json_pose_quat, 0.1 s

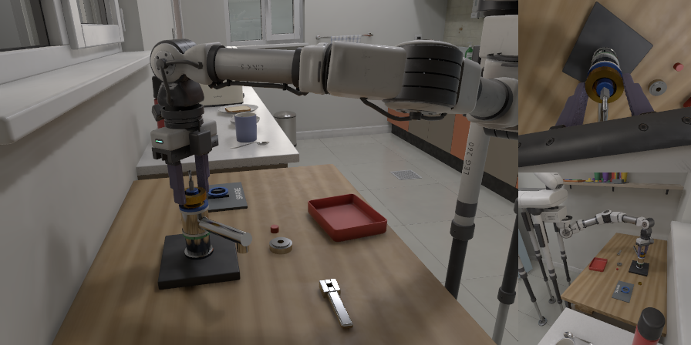R 846 -180 143, 0 0 -100, -88 -47 0, 48. Base. Camera 1010 450 413, -40 -85 -35, -89 44 -5
{"arm": {"position": [0.846, -0.180, 0.143], "rotation": [0.001, -0.856, 0.517, -0.002], "gripper": 0.048}, "base": [0.000, 0.000, 0.000]}

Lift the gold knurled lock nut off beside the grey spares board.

{"arm": {"position": [0.846, -0.180, 0.152], "rotation": [0.001, -0.854, 0.520, -0.002], "gripper": 0.036}}
